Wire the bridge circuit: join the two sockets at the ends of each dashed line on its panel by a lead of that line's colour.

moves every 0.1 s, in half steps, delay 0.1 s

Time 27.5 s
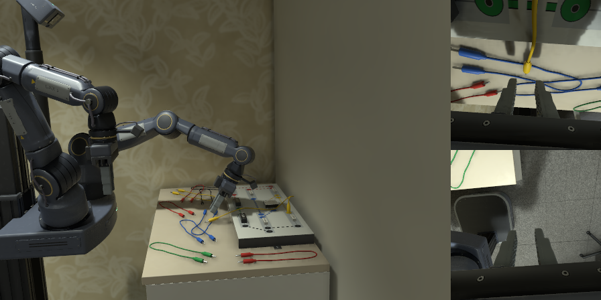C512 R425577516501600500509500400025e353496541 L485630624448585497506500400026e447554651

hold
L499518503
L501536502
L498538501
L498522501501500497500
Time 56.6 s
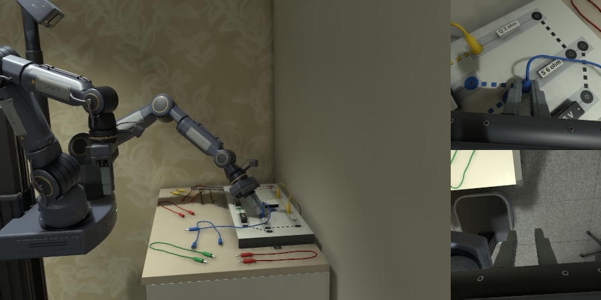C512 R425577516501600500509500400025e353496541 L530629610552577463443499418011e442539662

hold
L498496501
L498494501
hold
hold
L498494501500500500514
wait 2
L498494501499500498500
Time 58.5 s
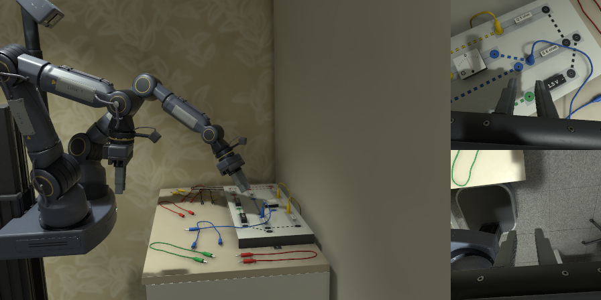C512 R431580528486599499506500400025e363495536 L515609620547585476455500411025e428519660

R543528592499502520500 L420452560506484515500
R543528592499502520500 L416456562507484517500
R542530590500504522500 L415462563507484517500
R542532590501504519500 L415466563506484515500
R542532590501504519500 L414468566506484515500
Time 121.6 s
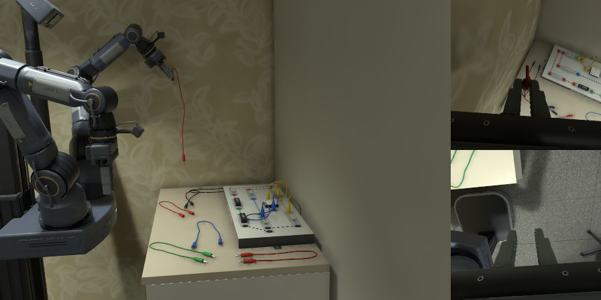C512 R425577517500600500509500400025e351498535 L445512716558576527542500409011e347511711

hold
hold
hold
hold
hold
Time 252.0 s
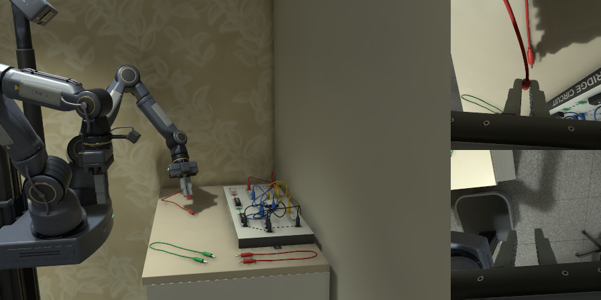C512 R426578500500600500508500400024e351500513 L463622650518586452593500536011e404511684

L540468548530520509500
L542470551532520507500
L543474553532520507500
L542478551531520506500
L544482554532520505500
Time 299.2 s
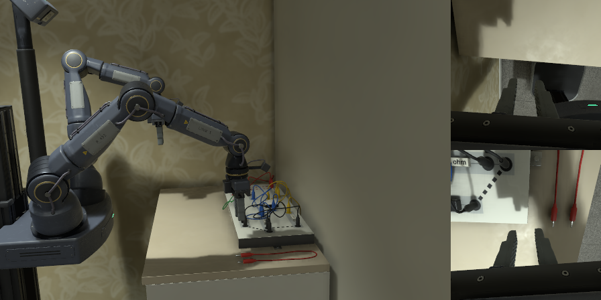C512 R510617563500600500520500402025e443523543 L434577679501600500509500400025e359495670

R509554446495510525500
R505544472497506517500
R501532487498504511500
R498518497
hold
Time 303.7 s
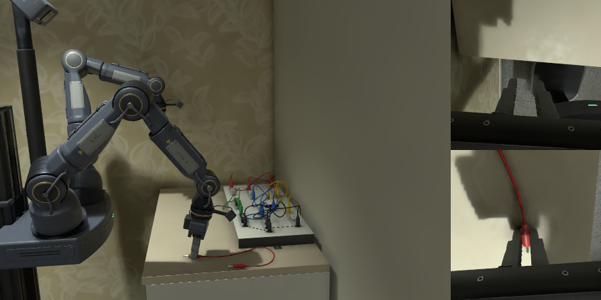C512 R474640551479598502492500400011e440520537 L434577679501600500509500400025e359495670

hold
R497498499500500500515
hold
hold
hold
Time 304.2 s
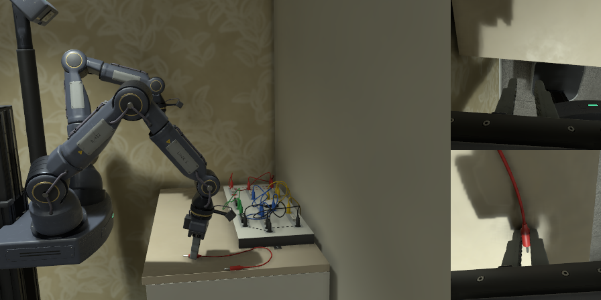C512 R474640551479598502492500400011e440520537 L434577679501600500509500400025e359495670

hold
R500500500
R500498500500500507500
R500496500502500521500
R497494499503500529500
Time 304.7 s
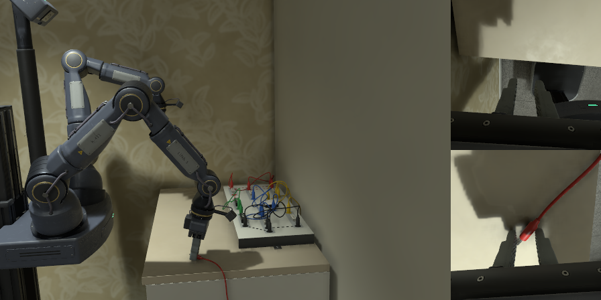C512 R474640551477597502492500400026e441521537 L434577679501600500509500400025e359495670

R496494498504500531500
R497496499504500534500
R499498498503500532500
R497498499503500532500
R497500499503500532500
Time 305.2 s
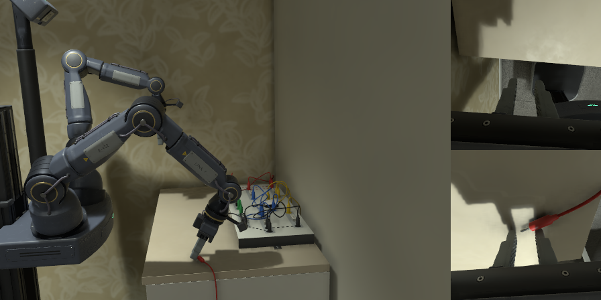C512 R474639551451587504492500400026e449533537 L434577679501600500509500400025e359495670

R497500499504500534500
R499500498504500534500
R499502498503500529500
R498502501502500521500
R497500499501500512500
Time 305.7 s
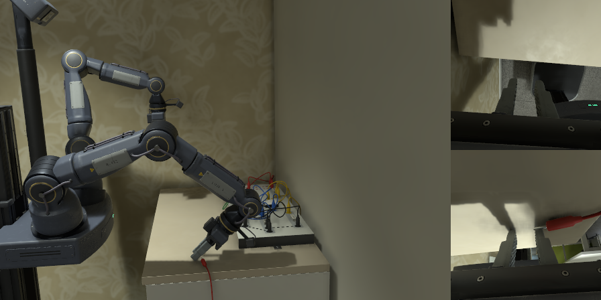C512 R474639551427568506492500400026e456550538 L434577679501600500509500400025e359495670

R497502499
hold
hold
hold
hold
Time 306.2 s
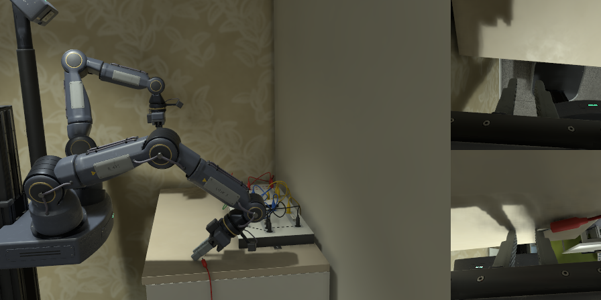C512 R474639551423564506492500400026e457554538 L434577679501600500509500400025e359495670

hold
hold
hold
hold
hold
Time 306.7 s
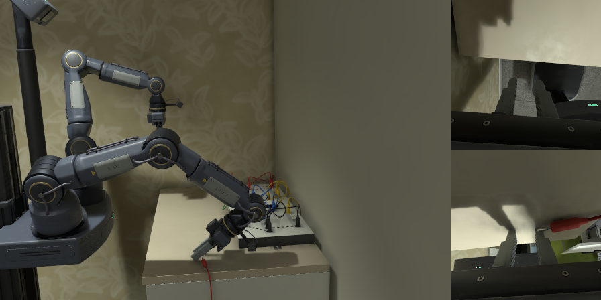C512 R474639551423564506492500400026e457554538 L434577679501600500509500400025e359495670

hold
hold
hold
hold
hold
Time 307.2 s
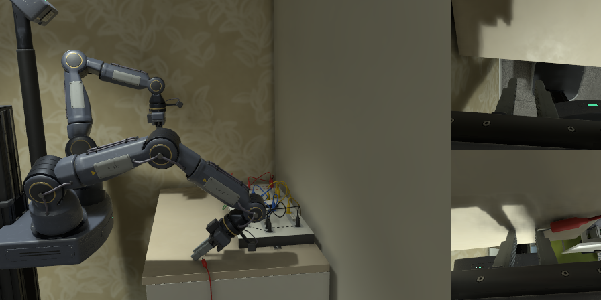C512 R474639551423564506492500400026e457554538 L434577679501600500509500400025e359495670

hold
hold
hold
hold
hold
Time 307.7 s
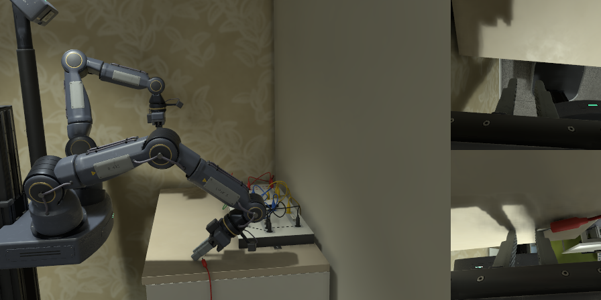C512 R474639551423564506492500400026e457554538 L434577679501600500509500400025e359495670

hold
hold
hold
hold
hold
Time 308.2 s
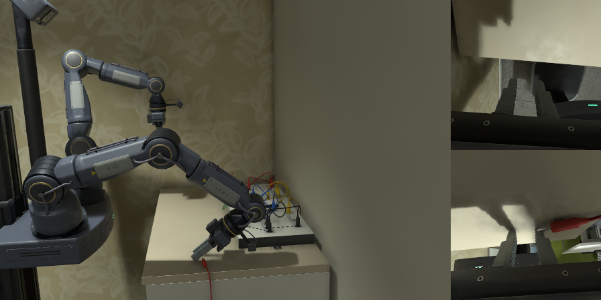C512 R474639551423564506492500400026e457554538 L434577679501600500509500400025e359495670

hold
hold
hold
hold
R497500499
R497494499499508498500
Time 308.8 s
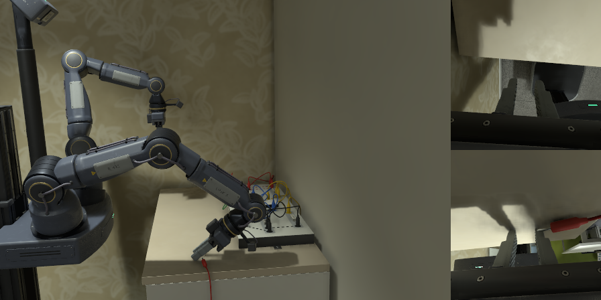C512 R474639551423564506492500400026e457554538 L434577679501600500509500400025e359495670

R499486498499518498500
R502478496501528497500
R502474496502534499500
R503472493500536500500
R505474489500536500500
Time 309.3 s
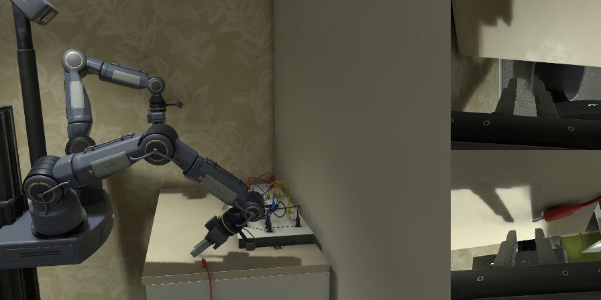C512 R474635551426565520474500404026e456549533 L434577679501600500509500400025e359495670

R508476487500538500500
R507478486500536500500
R509478484500536500500
R509480484500536500500
R509484482500536500500
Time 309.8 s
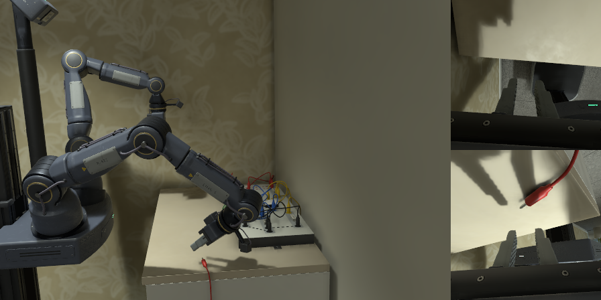C512 R477629547437565543443500418026e452543524 L434577679501600500509500400025e359495670

R509488482500536500500
R511492480502536499500
R511494480502536499500
R511500480500534500500
R510506483499536498500
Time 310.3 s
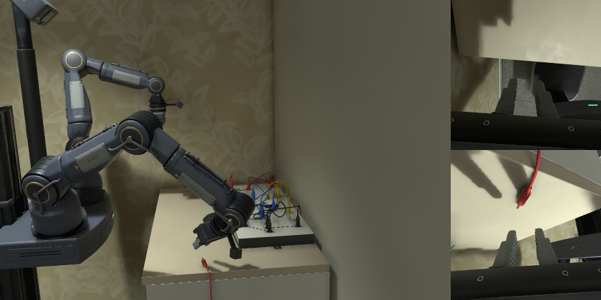C512 R480627543455564562419500441026e447538515 L434577679501600500509500400025e359495670

R508512487499536498500
R507514488500534500500
R504518492500530500500
R502516496500526500500
R500510500500518500500
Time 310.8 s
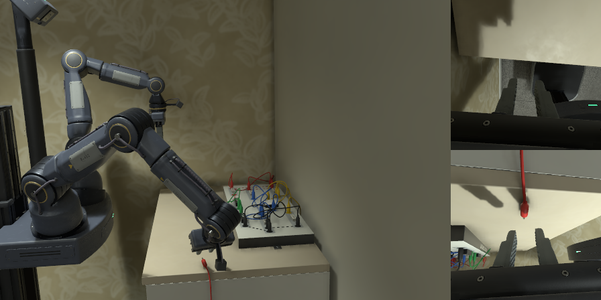C512 R482630539476565572405500469026e443536509 L434577679501600500509500400025e359495670

R500508500500512500500
hold
hold
hold
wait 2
R497498502
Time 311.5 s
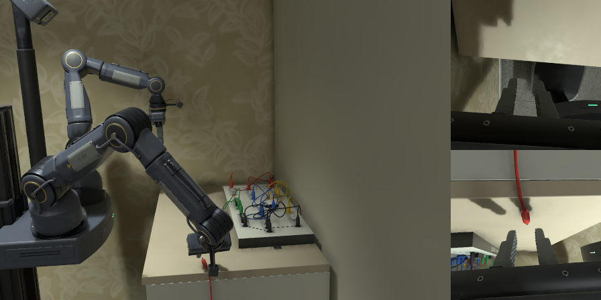C512 R483632539483565574402500478026e442536508 L434577679501600500509500400025e359495670

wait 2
R498498501
hold
R498502501
R496520501500498500500
R496536501
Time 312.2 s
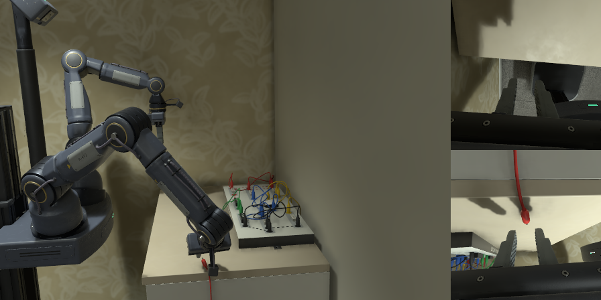C512 R483633539483565574403500478026e442535508 L434577679501600500509500400025e359495670

R497536499500498500500
R497524499
R497510499
hold
hold
R497502499500498500500
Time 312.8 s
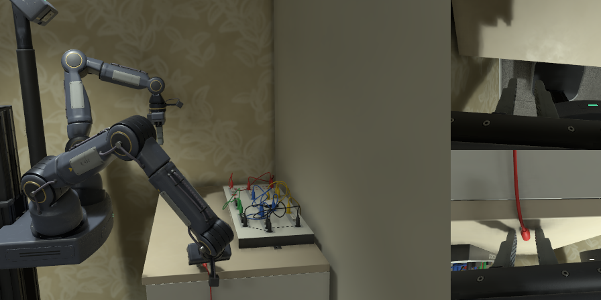C512 R482639539482564574403500476026e444541507 L434577679501600500509500400025e359495670

hold
hold
R497502499499500498474
hold
hold
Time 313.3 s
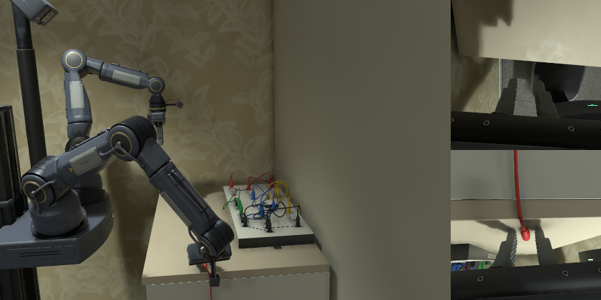C512 R482639539482564574403501475026e444541507 L434577679501600500509500400025e359495670

hold
hold
hold
R501498502
R501484502495496493500
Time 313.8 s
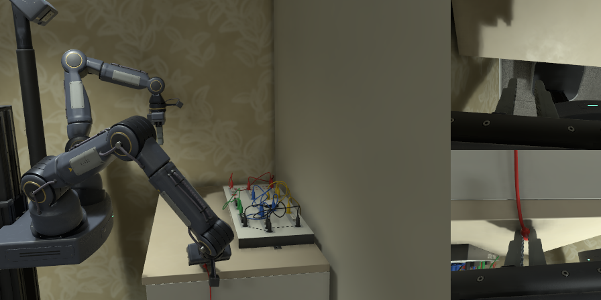C512 R482639539481564574403500475008e444541507 L434577679501600500509500400025e359495670

R502466499493488486500
R501446497490482478500
R501436494488478475500
R500432493486478473500
R498432489486476473500
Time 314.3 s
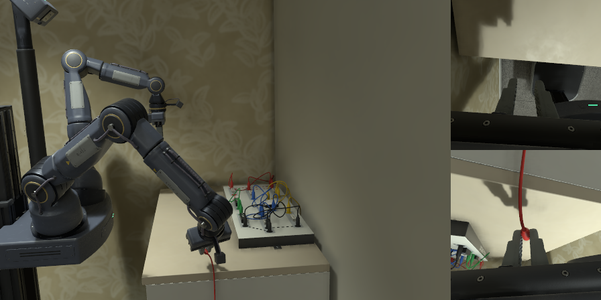C512 R483628538483573566409514462010e440530510 L434577679501600500509500400025e359495670

R497434485488476472500
R496434483489476473500
R495436482488478475500
R496436481486478473500
R495438479486476473500
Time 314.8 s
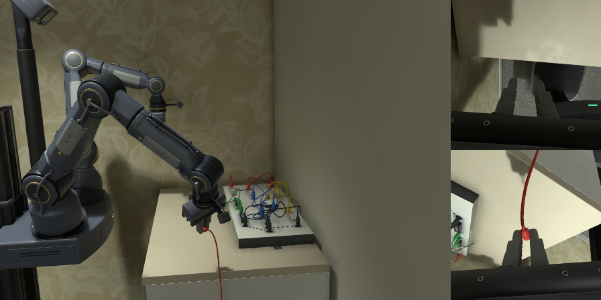C512 R482610534491584554425529441010e427515512 L434577679501600500509500400025e359495670

R493436476486476473500
R490438475488476475500
R490438475488476475500
R490438475486476473500
R489440473488476472500
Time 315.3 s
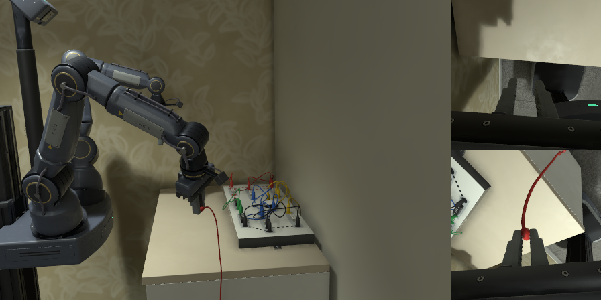C512 R481594528502591542448537423010e413505513 L434577679501600500509500400025e359495670

R489440473488476472500
R488440472486478473500
R488442475486478473500
R488442475486476473500
R486440473486476473500
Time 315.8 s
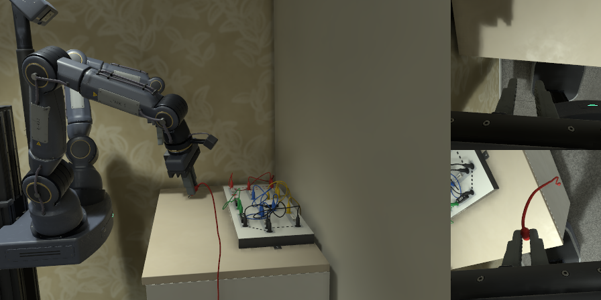C512 R478578521517593533476537410010e397498513 L434577679501600500509500400025e359495670

R486442476486478473500
R486442476488478472500
R487442477488476472500
R487442477486476473500
R486442480486476473500
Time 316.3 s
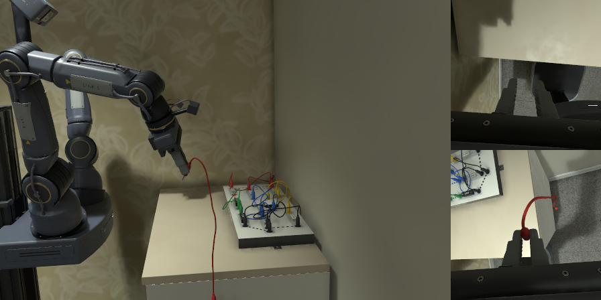C512 R475563514534590528505528404010e381496513 L434577679501600500509500400025e359495670

R486442483486476473500
R488444486489478473500
R489452491490482478500
R491464494493486483500
R493470497493488486500
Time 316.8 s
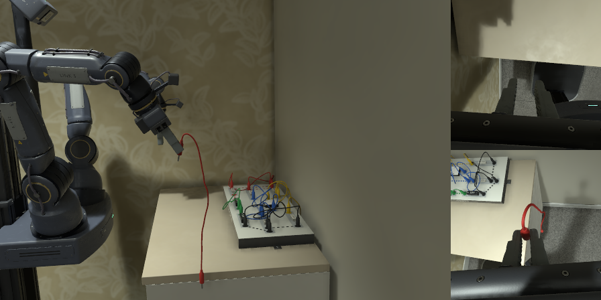C512 R472549510549583526529513405011e369495515 L434577679501600500509500400025e359495670

R495472496494490487500
R493474497495490489500
R494478499496492491500
R496478501496492491500
R497480499496492491500
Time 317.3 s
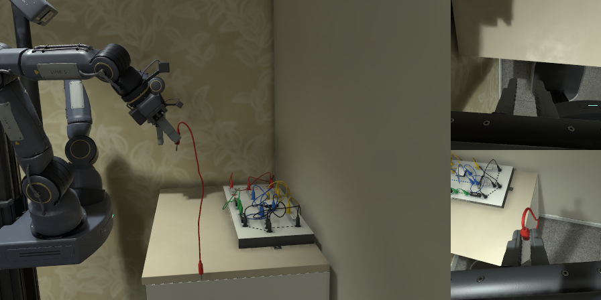C512 R471543510555579527538505408011e364496515 L434577679501600500509500400025e359495670

R497482499496494491500
R496484501497494492500
hold
R497496499
hold
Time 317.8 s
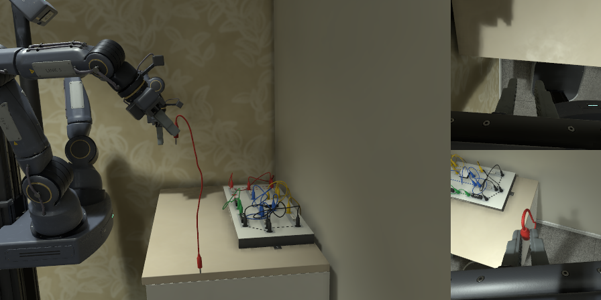C512 R471539510558576528543501410011e362496515 L434577679501600500509500400025e359495670

hold
hold
hold
hold
hold
hold
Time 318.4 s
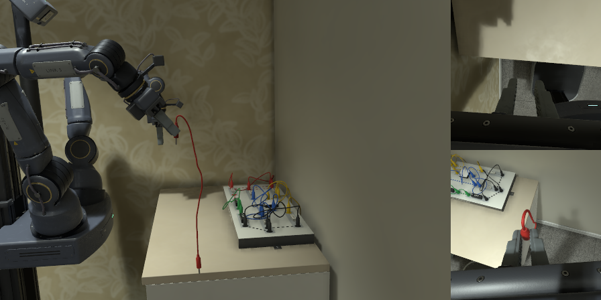C512 R471539510558576528543501410011e362496515 L434577679501600500509500400025e359495670

hold
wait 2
R492498527
R485498556499502498500
R477498583
R471498600500502500500
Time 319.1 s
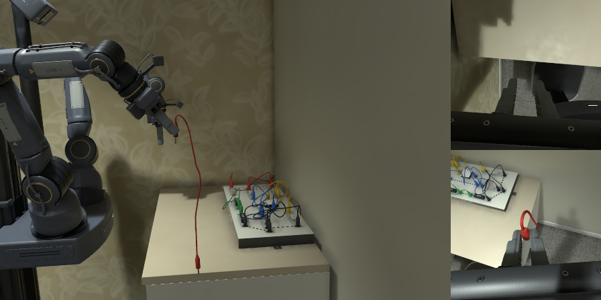C512 R470539515558576528542500409011e359496515 L434577679501600500509500400025e359495670

R470498605
R471498607500502500500
R471500607500502500500
R471498607
R472498604503502501500
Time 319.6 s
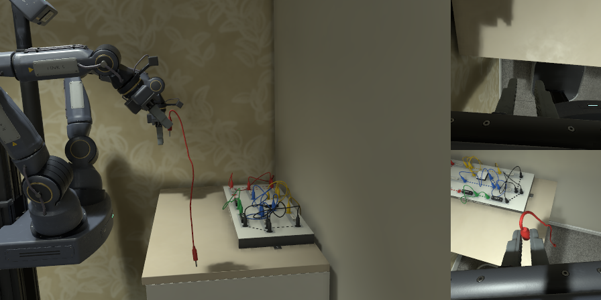C512 R462539543559577526540500408011e350499516 L434577679501600500509500400025e359495670

R472500604
R470502605500502500500
R471504607500502500500
R473506606502502499500
R473510606502502499500
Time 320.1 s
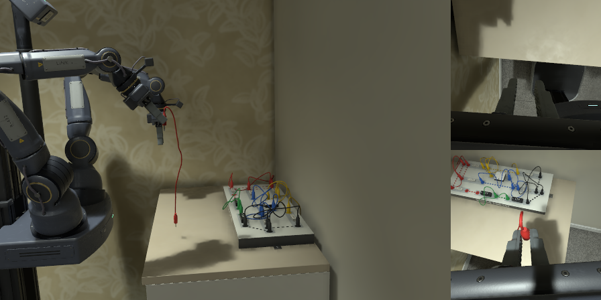C512 R455540571560577524538499408011e353498517 L434577679501600500509500400025e359495670

R473518603501502502500
R474526600501502502500
R483530589e672504472
R490530582502502499500e692516490
R504532584502502499500
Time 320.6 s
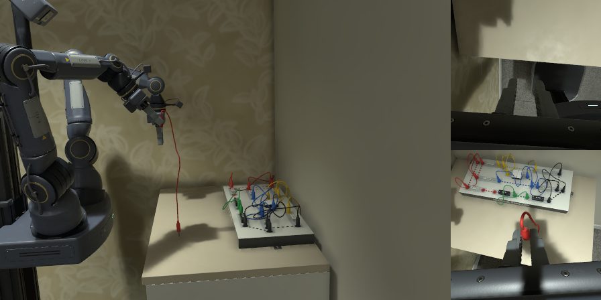C512 R449545597560577523536500407011e380495513 L434577679501600500509500400025e359495670

R522532589
R539532592502502499500
R551528593502504499500
R559524586
R565526584500502500500e571540587
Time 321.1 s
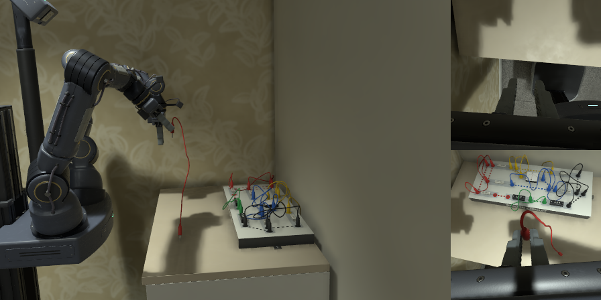C512 R456554621560577522534500406011e417502530 L434577679501600500509500400025e359495670

R567528580e562542584
R569534576502502499500e552544580
R567538570501502497500e543544577
R567546566501502497500
R567550566502502499500
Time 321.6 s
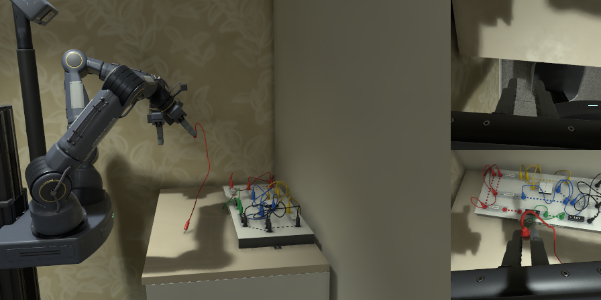C512 R474563643561577520532499405011e432513553 L434577679501600500509500400025e359495670

R567554563
R565560560502502499500
R563564556502502499500
R559570554502502499500
R555574552502502499500e515578565
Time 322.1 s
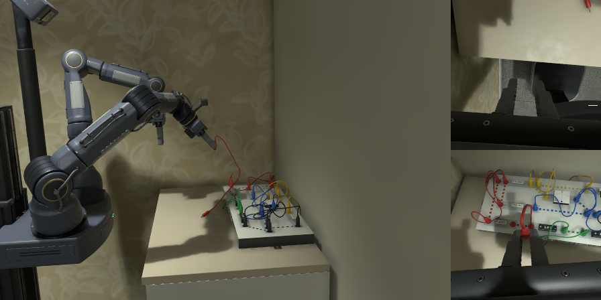C512 R491579661561577518529499404011e439528573 L434577679501600500509500400025e359495670

R550580548
R545584544503502501500
R538588537502502499500
R531592532502502499500
R523592523
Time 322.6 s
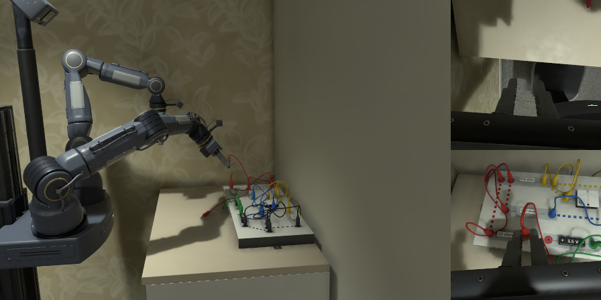C512 R503602674562577517527499404011e440548591 L434577679501600500509500400025e359495670

R514580510
R507562500
R503542498502502499500
R501524497
R498510497
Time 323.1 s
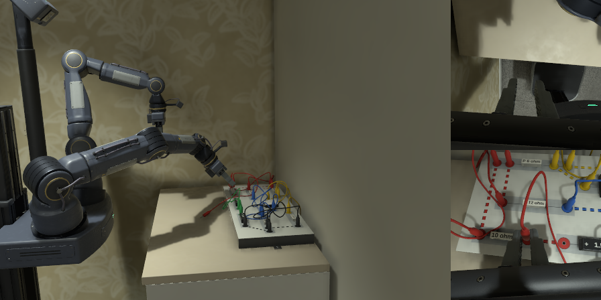C512 R506622678562576517526500404011e438562597 L434577679501600500509500400025e359495670

hold
hold
hold
hold
hold
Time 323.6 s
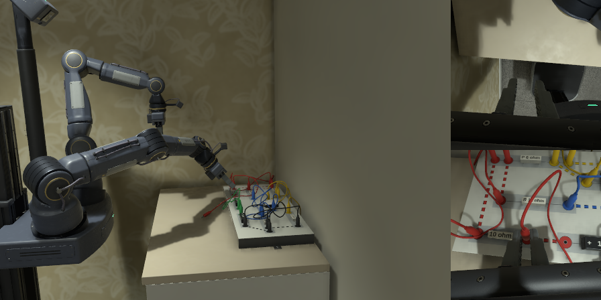C512 R506623678563576517526500403011e439562597 L434577679501600500509500400025e359495670

R499496496
hold
hold
hold
hold
